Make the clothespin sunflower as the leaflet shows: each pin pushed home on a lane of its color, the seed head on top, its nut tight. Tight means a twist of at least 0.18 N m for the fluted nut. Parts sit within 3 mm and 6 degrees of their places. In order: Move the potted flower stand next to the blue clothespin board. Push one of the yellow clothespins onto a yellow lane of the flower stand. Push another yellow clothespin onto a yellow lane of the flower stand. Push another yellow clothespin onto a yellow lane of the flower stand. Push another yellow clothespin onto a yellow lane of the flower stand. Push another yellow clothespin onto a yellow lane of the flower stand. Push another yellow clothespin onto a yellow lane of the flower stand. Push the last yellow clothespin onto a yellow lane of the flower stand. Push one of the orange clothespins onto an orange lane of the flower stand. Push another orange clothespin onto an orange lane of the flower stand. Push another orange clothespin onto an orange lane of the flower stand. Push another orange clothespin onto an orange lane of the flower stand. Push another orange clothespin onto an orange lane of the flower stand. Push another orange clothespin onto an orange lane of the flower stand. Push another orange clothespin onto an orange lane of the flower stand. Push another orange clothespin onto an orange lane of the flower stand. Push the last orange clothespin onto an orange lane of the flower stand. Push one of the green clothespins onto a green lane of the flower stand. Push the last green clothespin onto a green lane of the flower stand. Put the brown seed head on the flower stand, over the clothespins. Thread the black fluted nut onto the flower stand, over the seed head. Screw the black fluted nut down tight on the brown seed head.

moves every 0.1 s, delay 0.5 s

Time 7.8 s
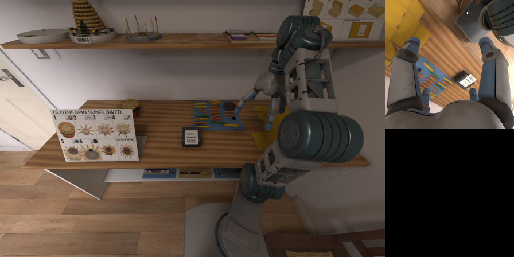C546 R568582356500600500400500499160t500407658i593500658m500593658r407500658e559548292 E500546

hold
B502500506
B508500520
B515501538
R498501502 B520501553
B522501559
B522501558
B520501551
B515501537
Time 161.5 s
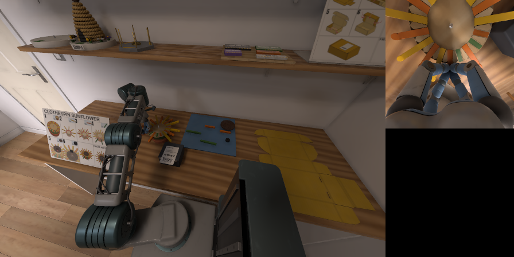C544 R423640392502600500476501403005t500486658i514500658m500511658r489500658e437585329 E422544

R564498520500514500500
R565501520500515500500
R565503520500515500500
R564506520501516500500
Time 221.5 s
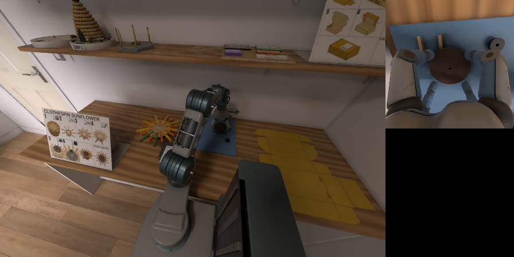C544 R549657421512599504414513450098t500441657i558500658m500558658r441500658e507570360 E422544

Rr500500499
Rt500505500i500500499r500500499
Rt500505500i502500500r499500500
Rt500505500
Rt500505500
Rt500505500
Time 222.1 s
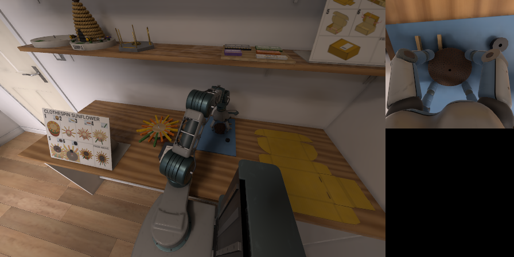C544 R549659421512599504414513450098t500442657i558500658m500559658r442500658e507570360 E422544

Rt500505500
Rt500501500
Rt500503500i494500500m500493500r506500500
Rt500507499i487500499m500487499r513500499
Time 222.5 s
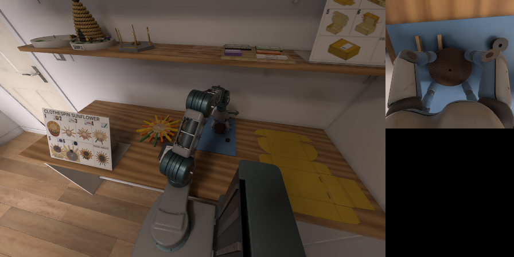C544 R549658421513599504414513451092t500448657i558500657m500559658r442500657e507570360 E422544

Rt500511498i482500498m500482498r517500498
hold
Ri489500498
hold
hold
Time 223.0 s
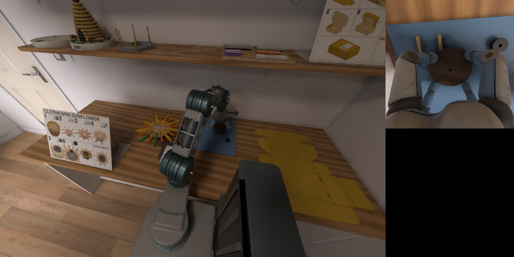C544 R549658421513599504414513450088t500451657i556500658m500557658r444500658e507570360 E422544

R499490499
R495479499
R482469498
R467466495
R452471493500499500500
R442479491499497500500
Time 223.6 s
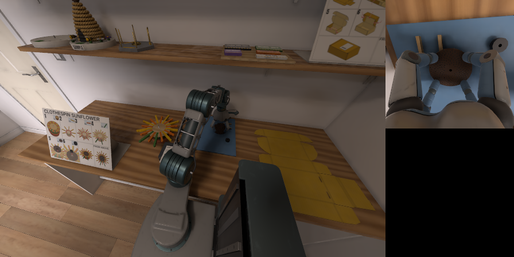C544 R549658421512599504414512450082t500452657i551500657m500553657r450500657e507570360 E422544

R437485490498492501500
R436487490497488502500
R437488490497485503500
R436489490497483503500
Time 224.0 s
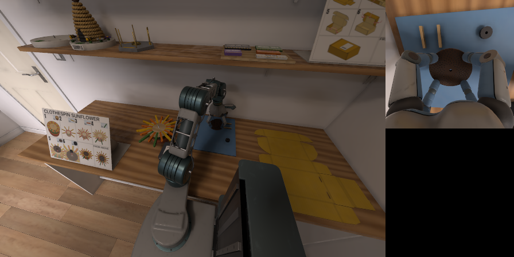C544 R539645419513599504414513450082t500452657i551500657m500553657r450500657e501564356 E422544

R435490490497482503500
R435490490497482503500
R436491490497482503500
R436491490497482504500
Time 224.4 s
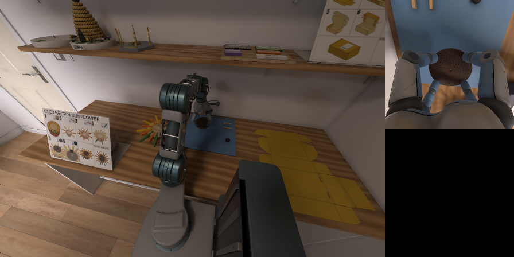C544 R512638415511599504421511439082t500452657i551500657m500553657r450500657e485557348 E422544

R436491490498483504500
R438492491498484503500
R442494491499488502500
R450498492499493502500
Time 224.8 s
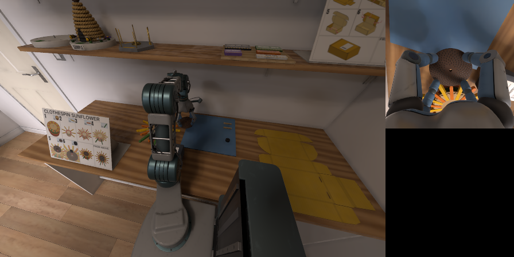C544 R484634411506600502440506420082t500452657i551500657m500553657r450500657e474553340 E422544

R464503494
R479507497500499501500
R491506499
hold
